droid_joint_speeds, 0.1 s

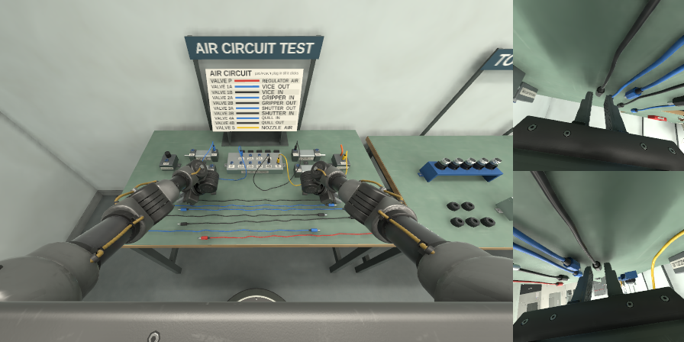R joints 48 10 -61 31 -57 -85 -2, 564 -377 19, 1 -77 -64, 100 1 0, 22. L joints 48 8 -56 33 -61 -89 1, 561 350 26, 0 77 -64, -100 0 0, 22. Torso joints 937. Base. Head 0 52. Camera 126 0 777, 62 0 -78, 0 -100 0

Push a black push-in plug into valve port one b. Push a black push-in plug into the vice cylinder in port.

[0.02, 0.01, 0.03, -0.07, 0.05, 0.08, -0.10, 1.00, 0.03, -0.06, -0.21, -0.19, 0.33, 0.21, -0.23, 0.80, 0.000, 0.000, 0.000, 0.00, 0.00, 0.00]
